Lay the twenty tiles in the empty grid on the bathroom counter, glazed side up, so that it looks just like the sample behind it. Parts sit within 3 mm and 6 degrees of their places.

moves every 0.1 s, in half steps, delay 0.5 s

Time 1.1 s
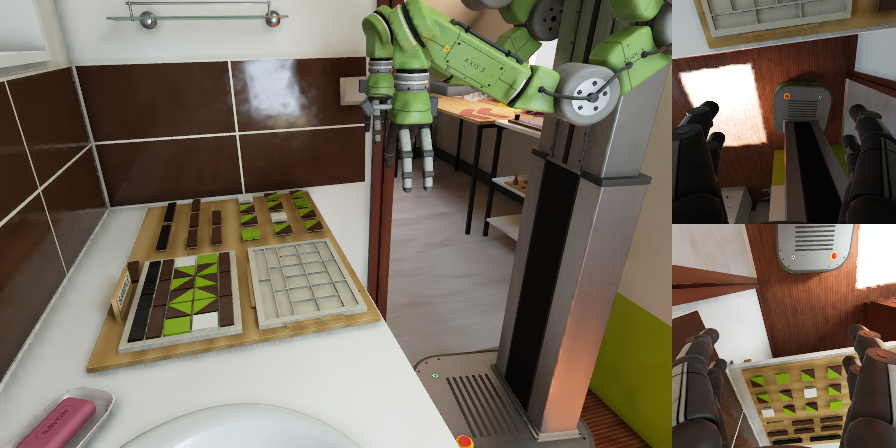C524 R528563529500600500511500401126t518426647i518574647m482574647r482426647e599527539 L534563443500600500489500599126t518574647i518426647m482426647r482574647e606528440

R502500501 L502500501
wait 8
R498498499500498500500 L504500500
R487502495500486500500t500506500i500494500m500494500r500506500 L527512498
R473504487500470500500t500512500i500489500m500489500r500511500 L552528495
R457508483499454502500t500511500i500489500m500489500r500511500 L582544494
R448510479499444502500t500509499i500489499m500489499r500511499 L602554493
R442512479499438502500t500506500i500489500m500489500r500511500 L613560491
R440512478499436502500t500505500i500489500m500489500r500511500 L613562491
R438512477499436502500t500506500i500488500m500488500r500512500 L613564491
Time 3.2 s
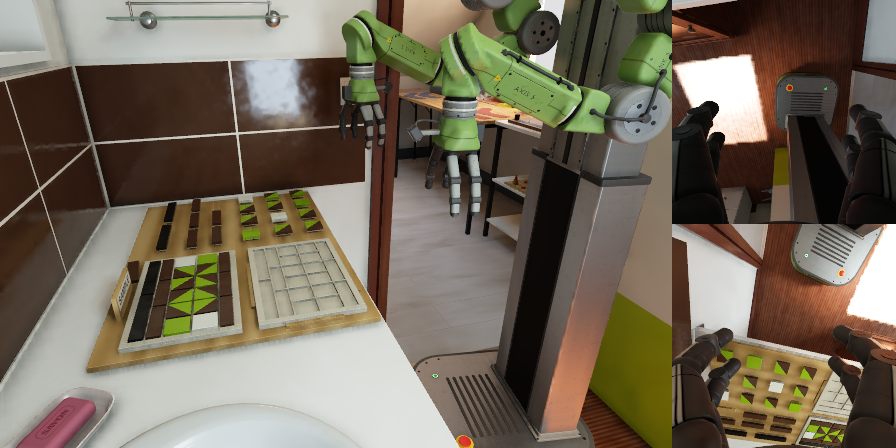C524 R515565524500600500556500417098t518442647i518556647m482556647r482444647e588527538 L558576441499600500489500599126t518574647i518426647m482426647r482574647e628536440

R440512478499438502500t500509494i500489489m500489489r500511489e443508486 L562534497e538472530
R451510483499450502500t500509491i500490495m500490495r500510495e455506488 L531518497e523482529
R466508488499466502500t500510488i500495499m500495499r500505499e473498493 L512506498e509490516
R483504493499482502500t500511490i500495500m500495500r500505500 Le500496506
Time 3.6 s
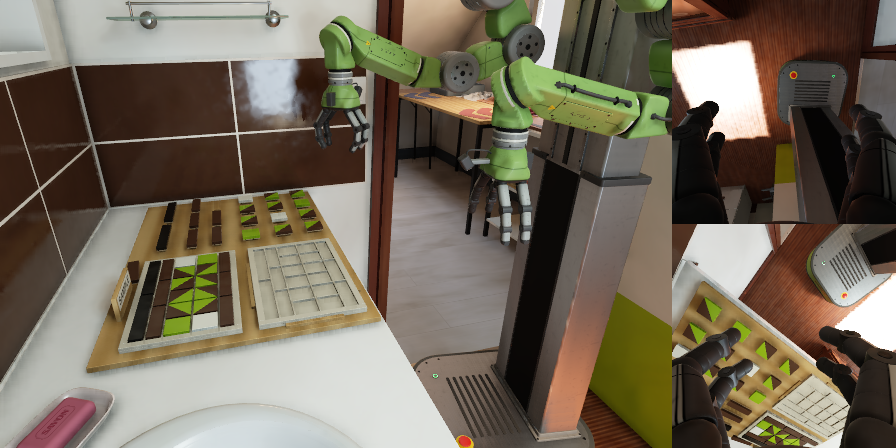C524 R500569519500600501590500456071t518451647i518539641m482539641r482461641e573526534 L584590439500600500489500599126t518574647i518426647m482426647r482574647e661532444

R496502499t500509493
Rt500508497
Rt500497501i500497499m500497499r500503499
Rt500504498i500490496m500490496r500511496
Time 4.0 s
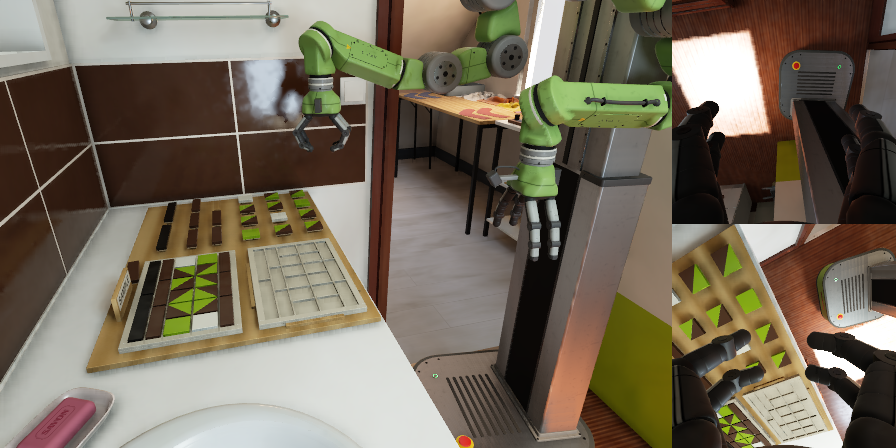C524 R490571515500600500600500491047t518464638i518527631m482527631r482473631e563525532 L592595438500600500488500599126t518574647i518426647m482426647r482574647e668527451

Rt500501499i500498499m500498499r500502499
R500504500t500508497i500495498m500495498r500505498 L500504500
R500516500t500503500i500505502m500505502r500495502e500518500 L500516500e501518496
R502532501e500534500 L502532501e501538496
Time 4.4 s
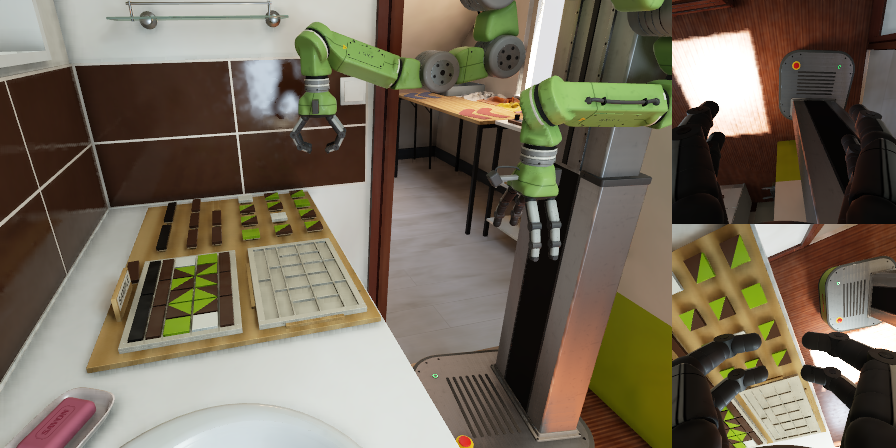C524 R490571515500600500600500494035t518473631i518524631m482524631r482476631e563525531 L592595438500600500489500599126t518574647i518426647m482426647r482574647e668527451

R502546501e500548500 L502546501e501550498
R500554500e500552500 L500554500e500550500
R500558500e500554500 L500558500e500550500
R500552500r500499500e500550500 L502552501e501548498
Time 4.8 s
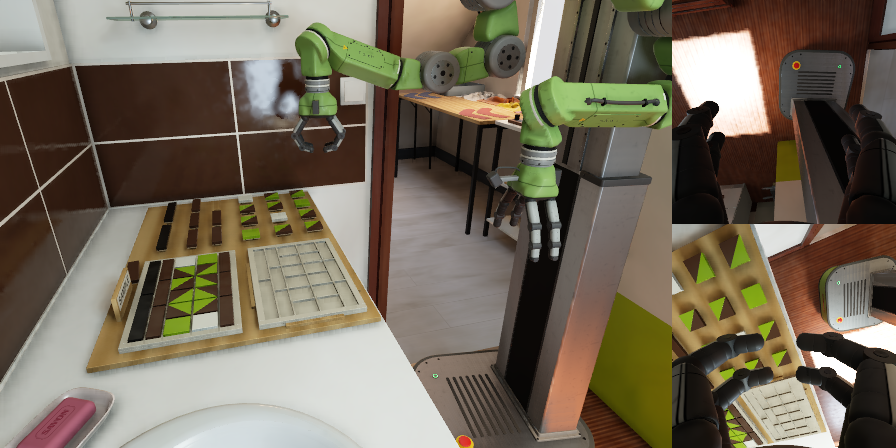C524 R489572515500600500600500493025t518477630i518519629m482519629r482481629e563527532 L592596438500600500489500599126t518574647i518426647m482426647r482574647e668528451

R502544501e500546500 L502544501e501546498
R502532501e500540500 L502532501e500544500
R502516501 L500516500e500528500
hold
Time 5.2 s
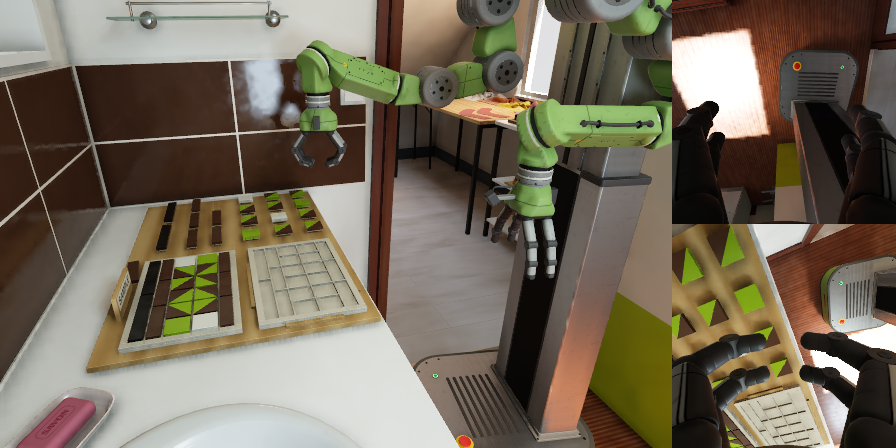C524 R490582515500600500600500493030t518477630i518523630m482523630r482478631e563535532 L592606438500600500489500599126t518574647i518426647m482426647r482574647e668536451

L500500500
L502502501
hold
hold
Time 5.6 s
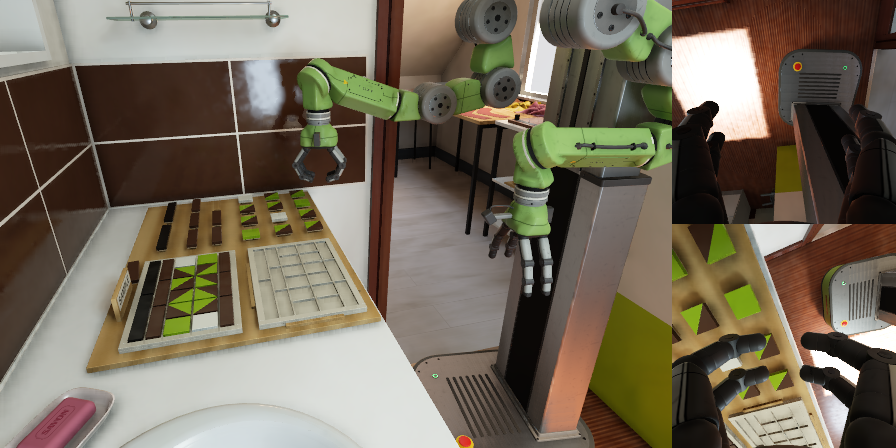C524 R490591515500600500600500493030t518477630i518523630m482523630r482477631e563545532 L592615438500600500488500599126t518574647i518426647m482426647r482574647e668548451

B504499503
B513496509
B525493517
B536491525
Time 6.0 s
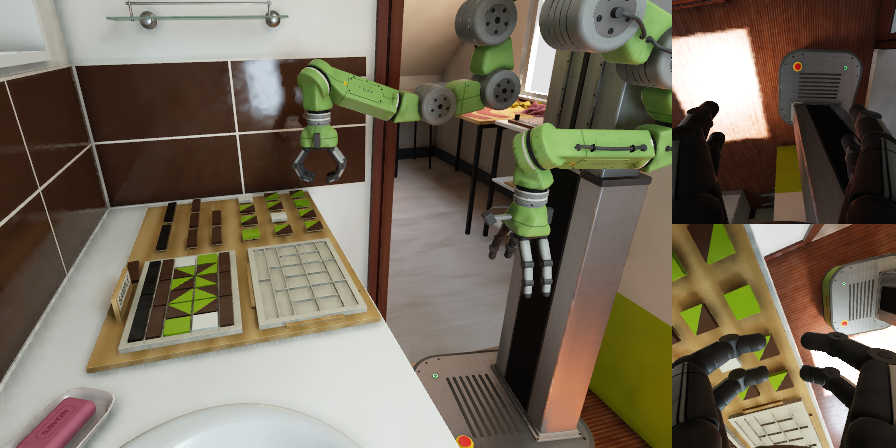C524 R490591515500600500600500493030t518477630i518523630m482523630r482477631e563545532 L592615439500600500489500599126t518574647i518426647m482426647r482574647e668547450

B545489531
B552488536
B557486540
B559486542
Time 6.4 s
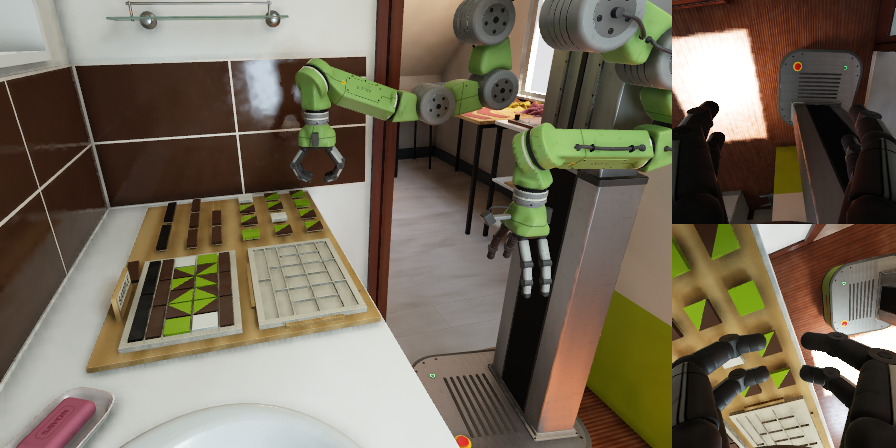C524 R486590513499600500600501496030t518477630i518523630m482523630r482477631e557545531 L590614439499600500486500599126t518574647i518426647m482426647r482574647e664547453

B560486542
B559486541
B555487538
B549488535
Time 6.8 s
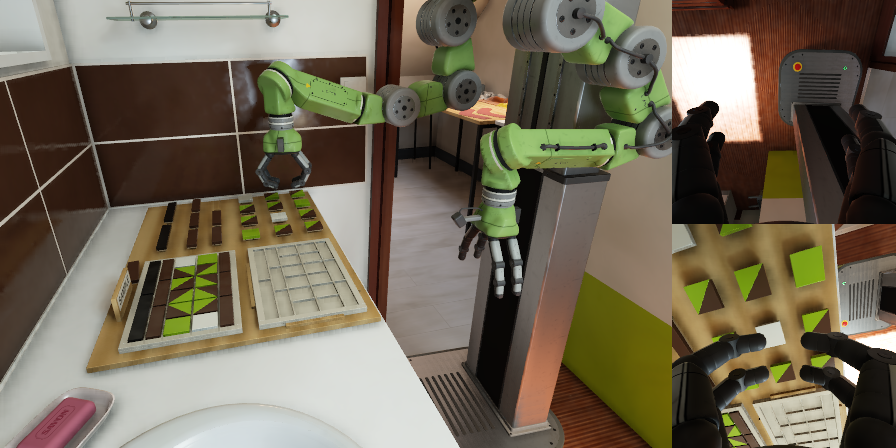C524 R461591501500600500600500506030t518477630i518523630m482523630r482477631e532545527 L573615438500600500476500597126t518574647i518426647m482426647r482574647e647548459

B541490529
B532492522
B521495515
B510497507
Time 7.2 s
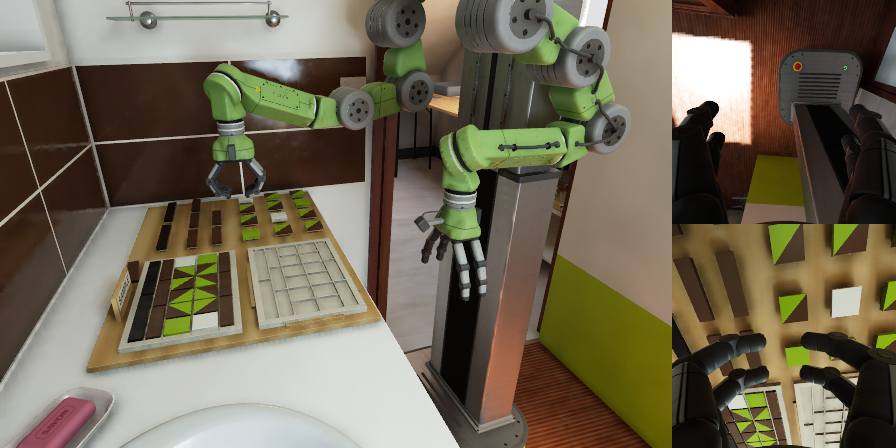C524 R436591485500600500598500518030t518477630i518523630m482523630r482477631e503545519 L554615436500600500465500594126t518574647i518426647m482426647r482574647e625547466

hold
hold
hold
hold
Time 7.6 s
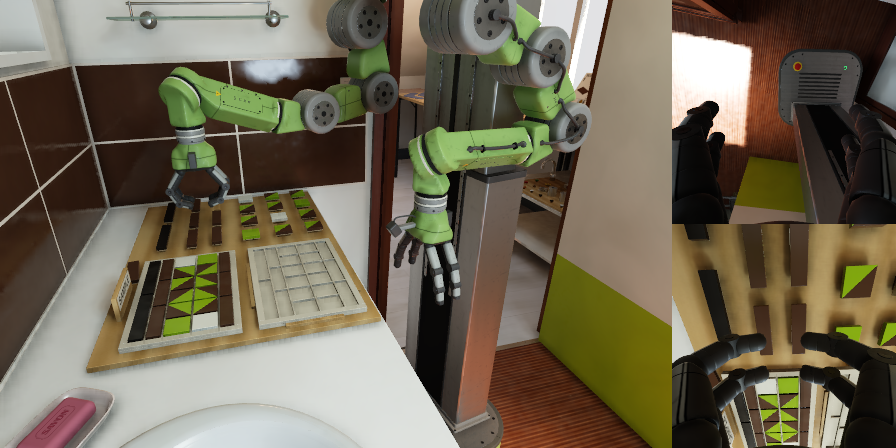C524 R421591474500600500597500525030t518477630i518523630m482523630r482477631e487545512 L543615433500600500458500591126t518574647i518426647m482426647r482574647e613547468

hold
R482510519 L498500499
R464518542
R443530568
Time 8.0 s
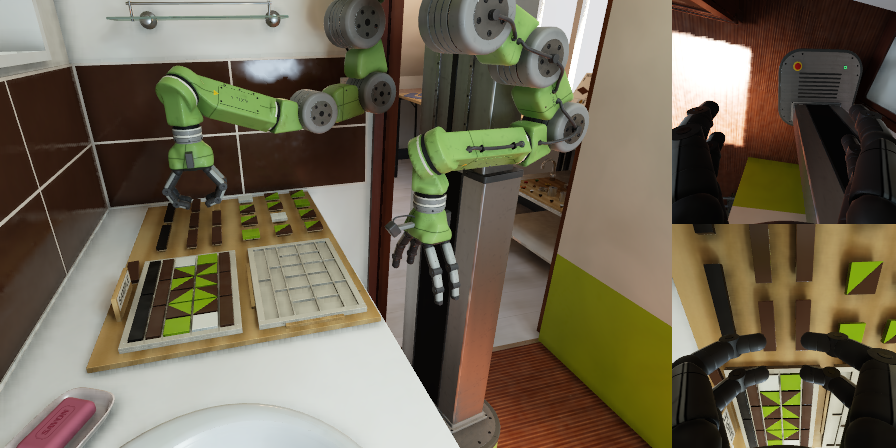C524 R422590474500600500597500525030t518477630i518523630m482523630r482477631e486545512 L544614433500600500458500591126t518574647i518426647m482426647r482574647e612547468

R427538585
R420544593
R417542594
R417532594
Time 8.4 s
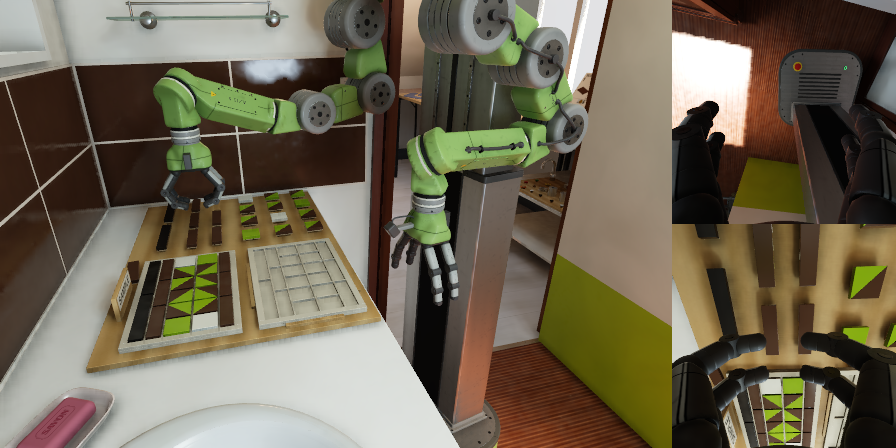C524 R418593478500600500597500525030t518477630i518523630m482523630r482477631e485546513 L543615433500600500458500591126t518574647i518426647m482426647r482574647e612547468

R420524591
R438528574
R458534552
R479526526
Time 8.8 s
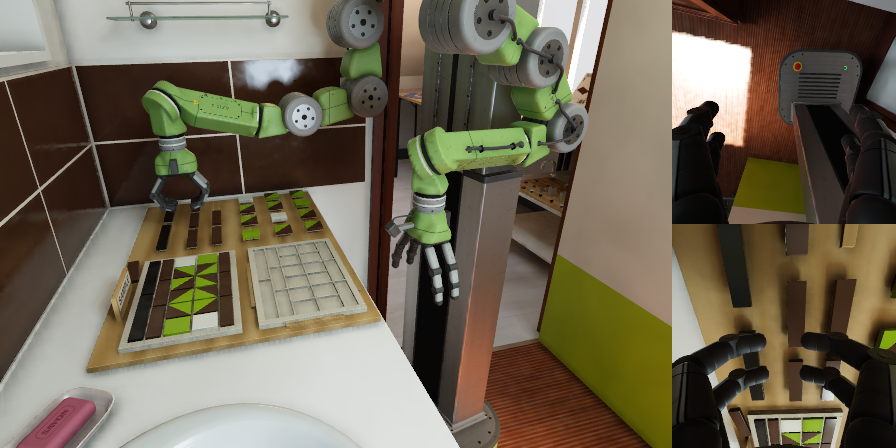C524 R402601496501600500597499525030t518477630i518523630m482523630r482477631e475548517 L543615433500600500458500591126t518574647i518426647m482426647r482574647e612547468

hold
hold
R503498499
Rt500503500i500497500m500497500r500503500
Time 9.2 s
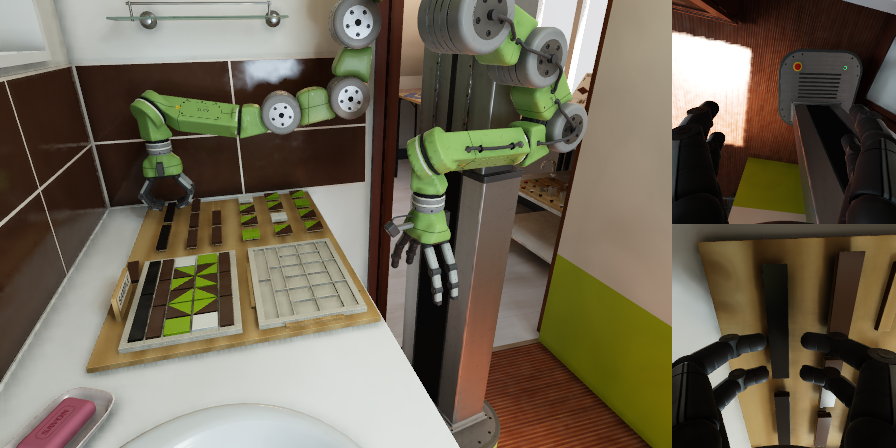C524 R389608512501600500597499525030t518477630i518523630m482523630r482477631e465547522 L543615433500600500458500591126t518574647i518426647m482426647r482574647e612547468

R502506501500498500500t500509500i500492500m500492500r500508500
R504510501t500501500i500499500m500499500r500501500
R504508500t500502499i500496498m500496498r500504498
Rt500501500i500500501m500500501r500504500
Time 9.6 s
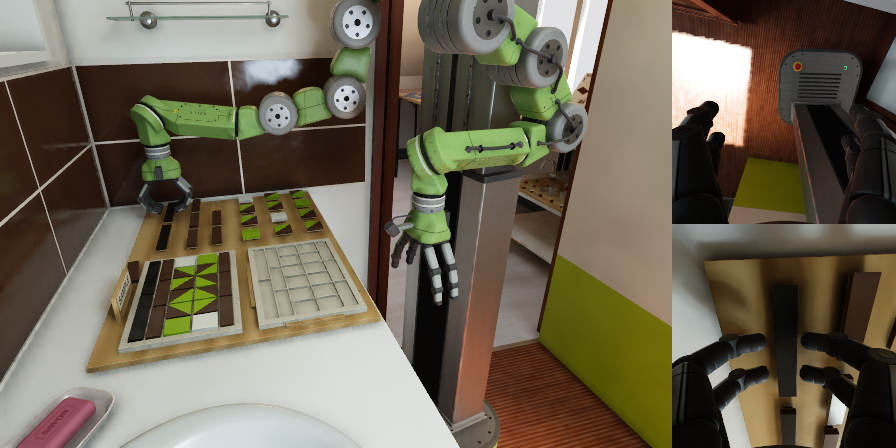C524 R388609513500600500597500525030t518477630i518523630m482523630r482477631e464548522 L543615433500600500458500591126t518574647i518426647m482426647r482574647e612547468

Ri500500501m500500501
Rt500503501i500501501m500501501r500504501
Rt500504500r500498500
R502498501t500499500i500499500m500499500r500501500
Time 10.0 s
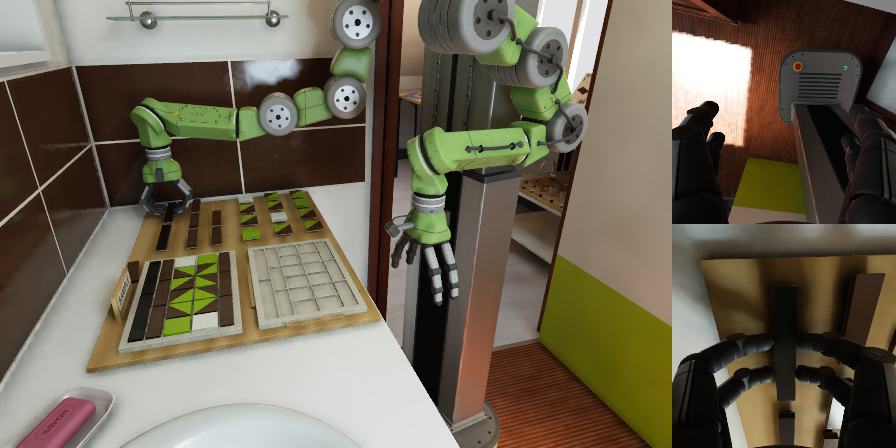C524 R388611513500600500597500526022t518481630i518519630m482519630r482481630e465548522 L543615433500600500458500591126t518574647i518426647m482426647r482574647e612547468

Rt500500499i500495498m500495498r500504498
R502496501t500502498i500492497m500492497r500508497
R500486500i500492496m500492496r500508496
R503476497t500502499i500496498m500495498r500505498
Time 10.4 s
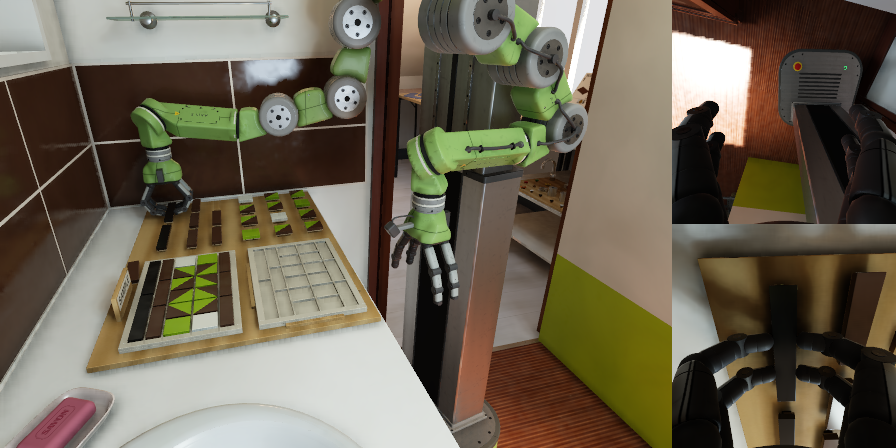C524 R388611513500600500597500526019t518484631i518519631m482519631r482484631e465548522 L543615433500600500458500591126t518574647i518426647m482426647r482574647e612547468

R517466479i500496498r500506497
R534466458t500503499i500495498m500494498r500507497
R557472432499500502500t500503498m500494497r500508496
R574480413
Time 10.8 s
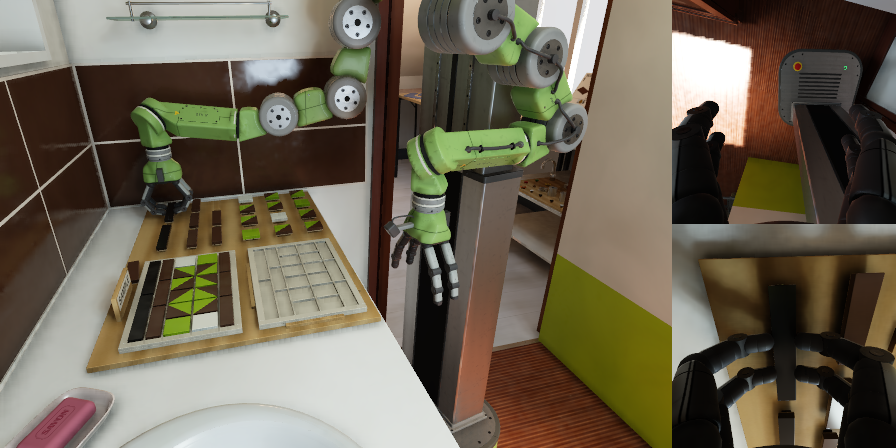C524 R388610513500600500597500526017t518484630i518517630m482517630r482485630e465548522 L543615433500600500458500591126t518574647i518426647m482426647r482574647e612547468

R580488403499500502500
R580496403e554510478
R580500403497500501500e551510481
R578500402e544510481
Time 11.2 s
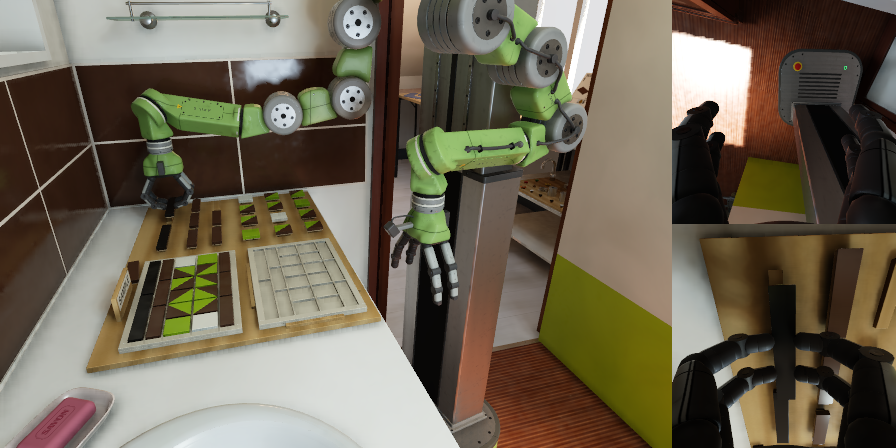C524 R394604505499600500597501526016t518484630i518517630m482517630r482485631e470548519 L543615433500600500458500591126t518574647i518426647m482426647r482574647e612547468

R580500403497500501500e538512481
R580500403e533508481
R580500403497500501500
R578500402497500501500
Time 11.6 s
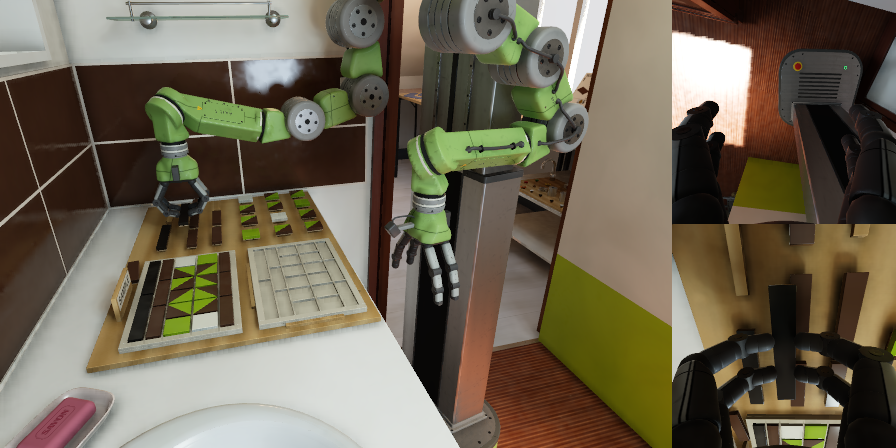C524 R411602484497600500597503526016t518484630i518517630m482517630r482485631e482551515 L543614433500600500458500591126t518574647i518426647m482426647r482574647e612547468

R580500403497500501500
R577498404
R577500404497500501500
R578500402
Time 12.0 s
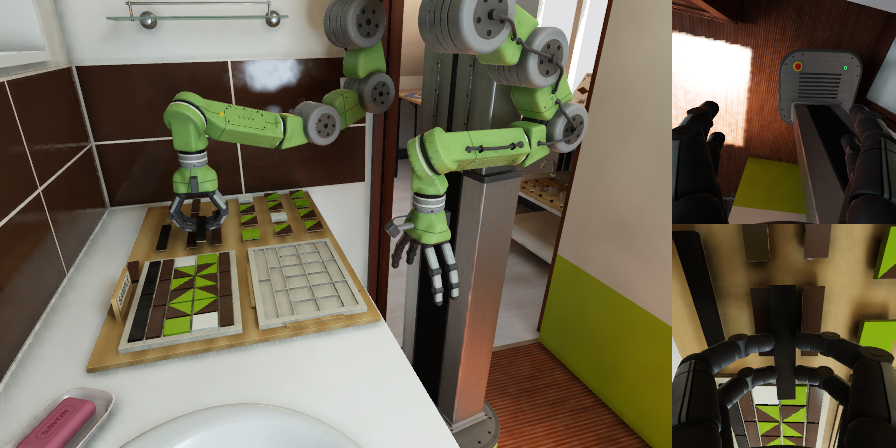C524 R427602463495600499597505525016t518484630i518517630m482517630r482485631e490553511 L543615433500600500458500591126t518574647i518426647m482426647r482574647e612547468

R578498402497500501500
R577498404497500501500
R579504405497500503500
R576510408
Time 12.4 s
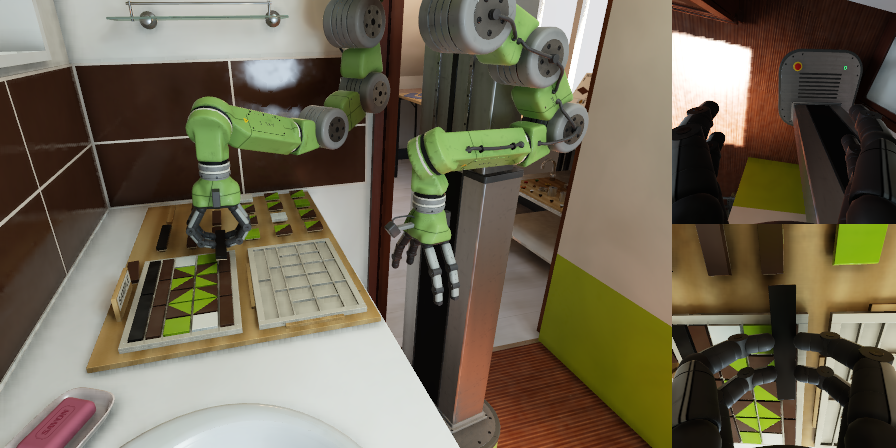C524 R443602443494600498597506525016t518484630i518517630m482517630r482485631e493554504 L543615433500600500458500591126t518574647i518426647m482426647r482574647e612547468

R560520425
R542526448
R520520476
R505508493
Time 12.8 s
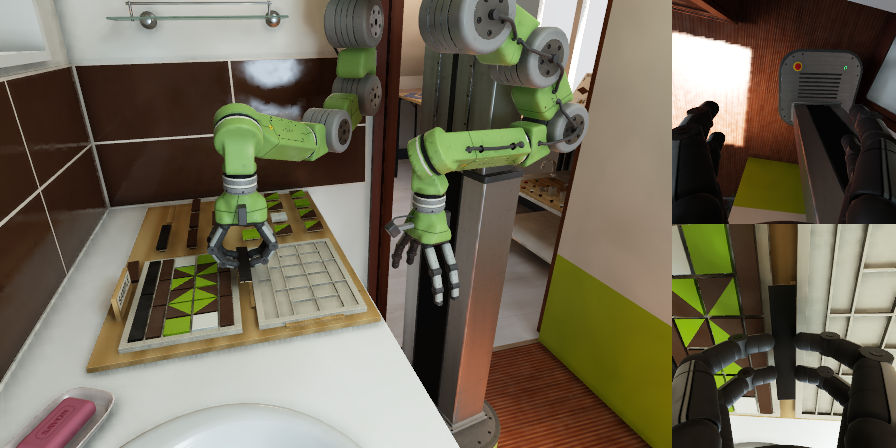C524 R457603425493600498596508525016t518484630i518517630m482517630r482485631e495553496 L543615433500600500458500591126t518574647i518426647m482426647r482574647e612547468

hold
hold
R499498502
hold
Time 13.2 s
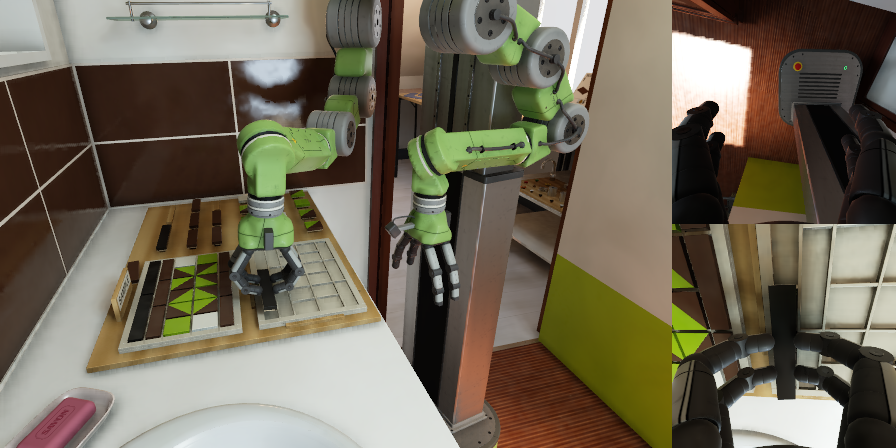C524 R469607410492600497596508525016t518484630i518517630m482517630r482485631e498553485 L544615433500600500458500591126t518574647i518426647m482426647r482574647e612547468

hold
R501496503
hold
hold
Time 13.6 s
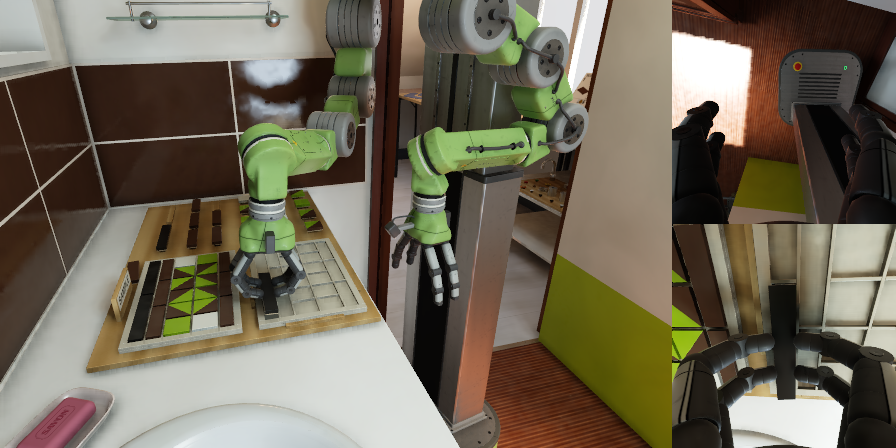C524 R469607410492600496596509525016t518484630i518517630m482517630r482485631e498553485 L543615433500600500458500591126t518574647i518426647m482426647r482574647e612547468

R499500502
hold
R499502502499500502500
R499508502
R501510503
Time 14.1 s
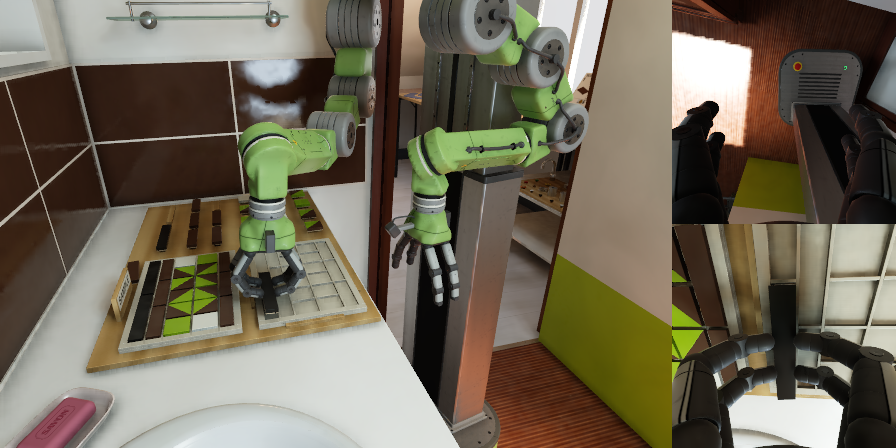C524 R469607410492600496596509525016t518484630i518517630m482517630r482485631e498553485 L544615433500600500458500591126t518574647i518426647m482426647r482574647e612547468

R501510503
R501508503502502494500
R497508501506502485500
R496504500506500485500r500509495
R497500501504500491500
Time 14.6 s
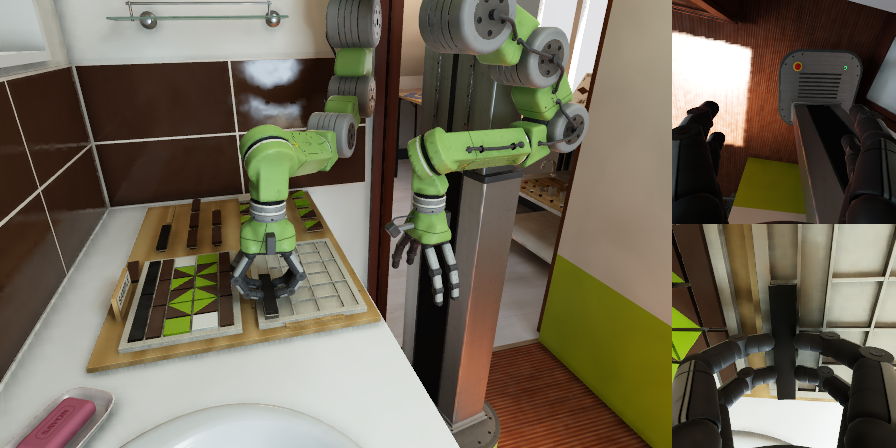C524 R469609410491600496596509525016t518484630i518517630m482517630r482485631e498554485 L544615433500600500458500591126t518574647i518426647m482426647r482574647e612547468

hold
Rt500502499
hold
Rt500501500i500497499m500497499r500504498
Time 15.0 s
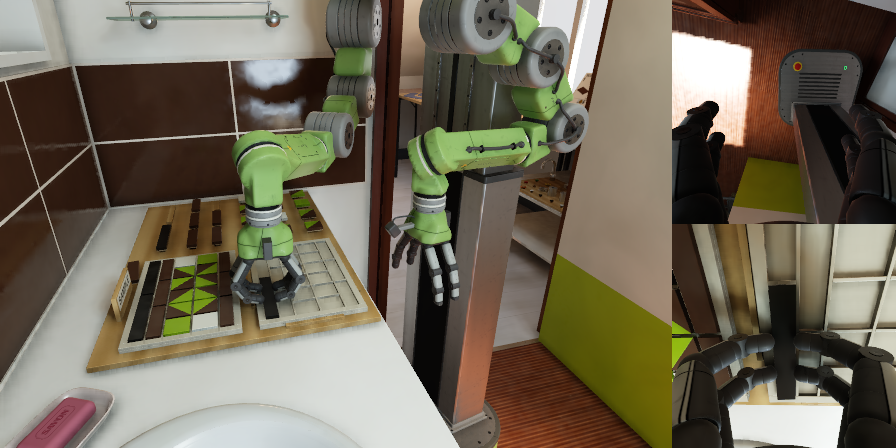C524 R469610410499600499597501525016t518484630i518517630m482517630r482485630e496553483 L544615433500600500458500591126t518574647i518426647m482426647r482574647e612547468

R502500501t500500499i500499500m500499500r500501500
Rt500499500i500501500m500501500r500499500
Rt500498500i500502500m500502500r500498500
Rt500497500i500503500m500503500r500497500
Rt500494500i500506500m500506500r500493500
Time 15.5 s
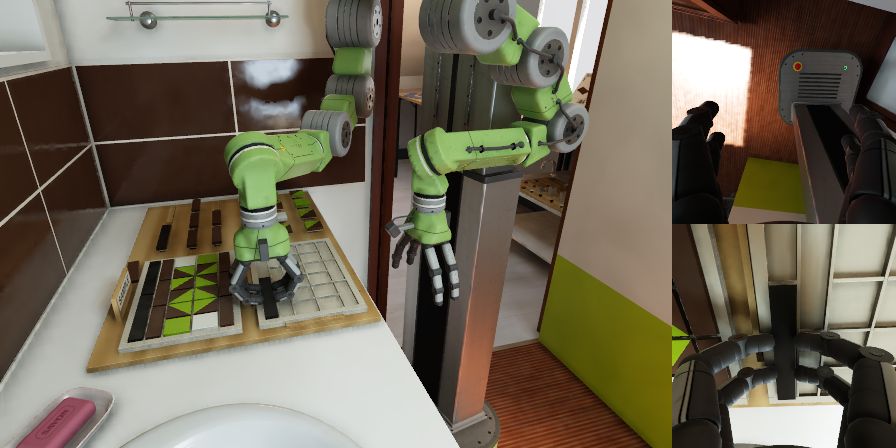C524 R469610410500600500597500524016t518484630i518517630m482517630r482485630e495552482 L544615433500600500458500591126t518574647i518426647m482426647r482574647e612547468

R499494502t500494501m500504500
R499484502m500503500r500495500
R488474513
R471468529
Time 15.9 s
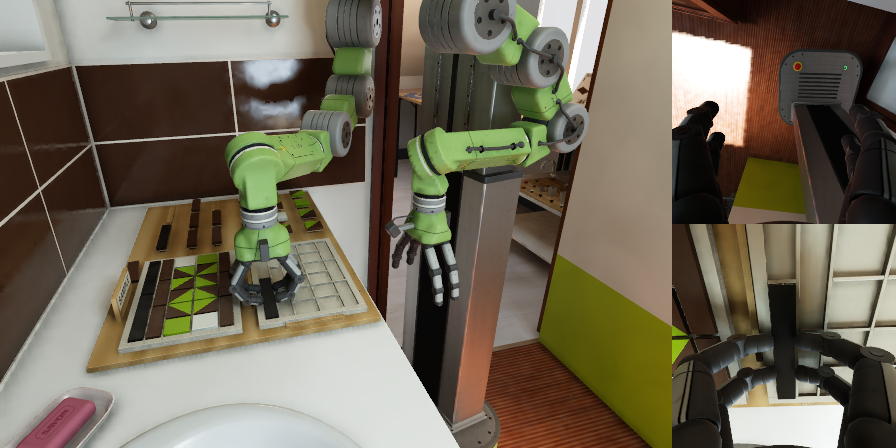C524 R469611410500600500597500524020t518483630i518518631m482519631r482483630e496552482 L543615433500600500458500591126t518574647i518426647m482426647r482574647e612547468

R445468551e484488530 Le500502500
R422474572e477490540 Le500504500
R408484586e475494546 Le500506500
R402494588
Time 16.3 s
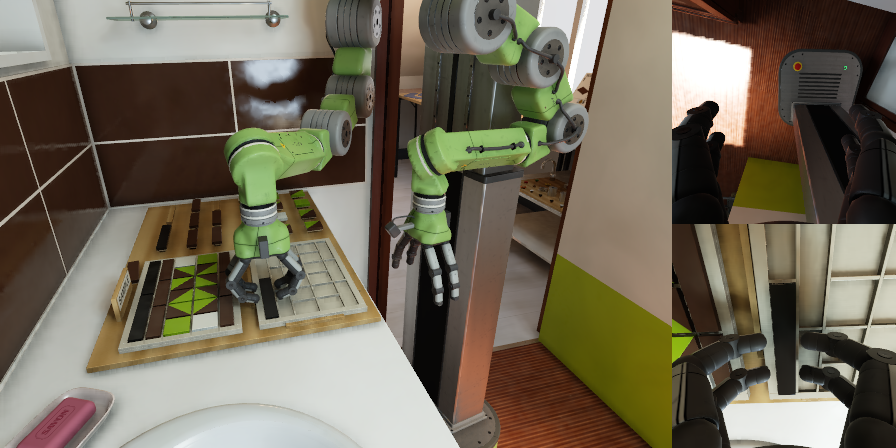C524 R469608410500600500597500524030t518477631i518523631m482523631r482478631e495552482 L543615433500600500458500591126t518574647i518426647m482426647r482574647e612547468

R400498589
R402500588502498501500
R403498586
R404500589
